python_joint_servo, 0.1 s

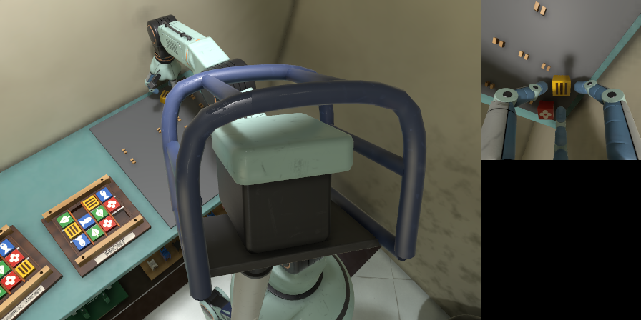R joints 9 54 55 1 64 -10, 644 -102 63, 0 0 -100, 100 0 0, 49, tips 0 -32 146, 28 16 146, -28 16 146. Torso joints 285. Base. Camera -106 386 1132, 32 -41 -85, -64 -76 12
arm.servo_j([0.154, 0.937, 0.958, 0.022, 1.120, -0.166])
arm.gripper.move(0.049)
arm.move_thumb(0.000, -0.032, 0.146)
arm.move_index(0.028, 0.016, 0.146)
arm.move_middle(-0.028, 0.016, 0.146)
torso.move(0.285)
base.move(0.000, 0.000, 0.000)

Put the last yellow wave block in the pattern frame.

arm.servo_j([0.151, 0.933, 0.968, 0.016, 1.108, -0.165])
